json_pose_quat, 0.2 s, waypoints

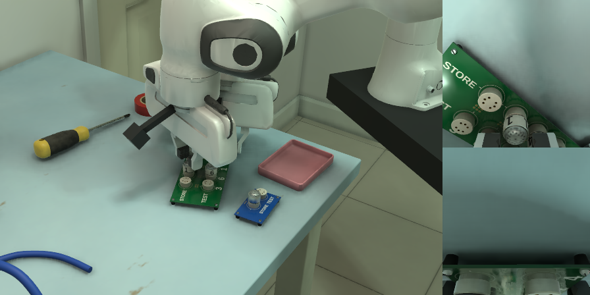R 600 -189 17, 23 37 -90, -85 53 0, 74. L 666 -127 45, 0 0 -100, 22 -98 0, 22. Camera 980 660 595, -36 -77 -53, -92 40 4
{"right": {"position": [0.600, -0.189, 0.017], "rotation": [0.196, -0.472, 0.853, 0.110], "gripper": 0.074}, "left": {"position": [0.666, -0.127, 0.045], "rotation": [0.000, -0.994, -0.111, -0.001], "gripper": 0.022}}

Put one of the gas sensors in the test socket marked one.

{"right": {"position": [0.599, -0.189, 0.011], "rotation": [0.197, -0.471, 0.853, 0.109], "gripper": 0.062}, "left": {"position": [0.666, -0.127, 0.036], "rotation": [0.000, -0.994, -0.112, -0.001]}}
